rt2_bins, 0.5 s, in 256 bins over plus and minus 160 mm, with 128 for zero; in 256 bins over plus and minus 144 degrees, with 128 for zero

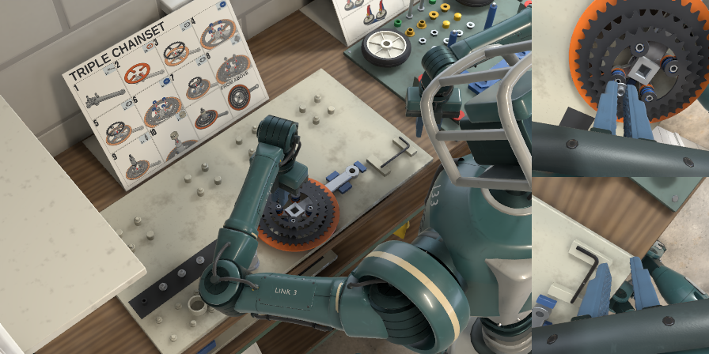R 331 -253 77, 0 -1 -100, -76 -65 0, 23. L 443 101 81, 0 1 -100, -98 -20 0, 9. Base. Camera -178 693 1347, 43 -39 -81, -71 -70 -4

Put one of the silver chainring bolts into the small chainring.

0 128 128 128 128 128 128 202 129 129 125 128 128 128 254 128 128 128
